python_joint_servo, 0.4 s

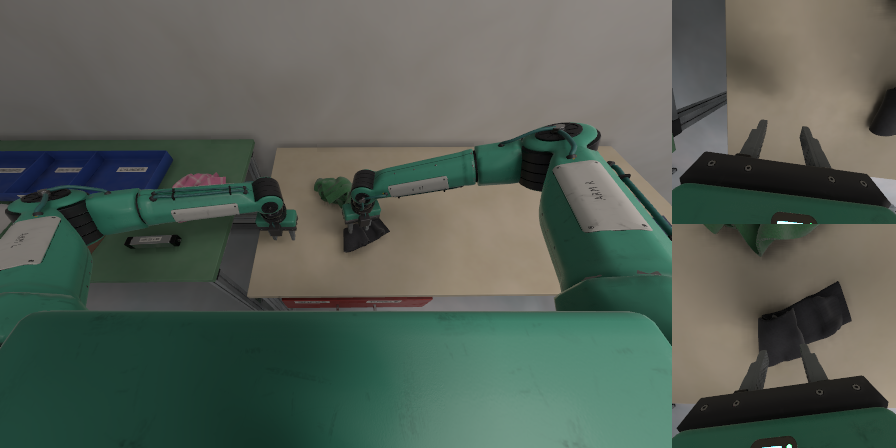R joints 82 23 -116 97 -102 62 -114, 531 -76 887, 0 0 -100, 21 -98 0, 47. L joints 66 43 -94 110 65 -77 71, 489 172 902, 0 -1 -100, -1 -100 1, 49. Torso joints 770. Base. Head 0 57. Camera 126 1 1547, 54 0 -84, 0 -100 0
right.servo_j([1.436, 0.409, -2.021, 1.692, -1.778, 1.090, -1.994])
right.gripper.move(0.047)
left.servo_j([1.145, 0.746, -1.644, 1.924, 1.141, -1.339, 1.231])
left.gripper.move(0.049)
torso.move(0.770)
base.move(0.000, 0.000, 0.000)
head.move(0.001, 1.000)

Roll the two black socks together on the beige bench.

right.servo_j([1.433, 0.378, -2.021, 1.675, -1.777, 1.108, -1.970])
right.gripper.move(0.050)
head.move(0.003, 0.999)
